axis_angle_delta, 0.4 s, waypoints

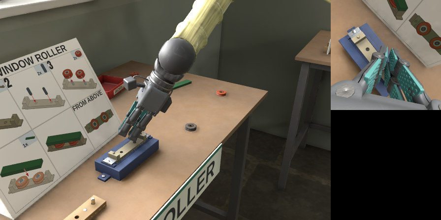R 744 166 75, 45 25 -86, 49 -87 0, 7. Camera 339 822 523, 37 -81 -45, -91 -42 1

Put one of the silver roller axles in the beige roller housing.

position: 0.0 0.0 -0.6; rotation: 0.60 0.66 -0.46 0.1; gripper: 0.0
